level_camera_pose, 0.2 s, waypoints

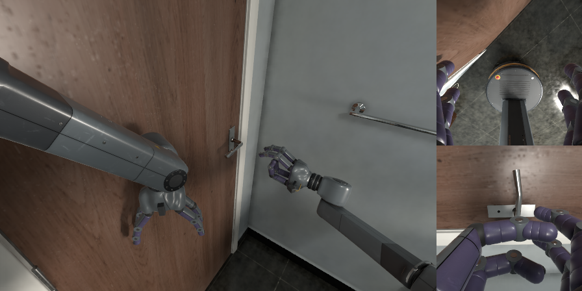R 182 541 671, -81 0 58, 0 -100 0, 0, tips 22 35 125, 22 45 176, -22 45 176, -22 26 117. L -139 547 377, 0 100 0, 99 0 16, 151, tips 22 88 176, 22 -88 176, -22 -88 176, -22 88 176. Camera 1540, 0 57 82, 100 0 0
R545635418419500558500400500000t500500500i500500500m500500500r500500500 L465637344500600500599500516151t500500500i500500500m500500500r500500500

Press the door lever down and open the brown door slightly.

R542635418418500558499400499000r500500501 L466637343
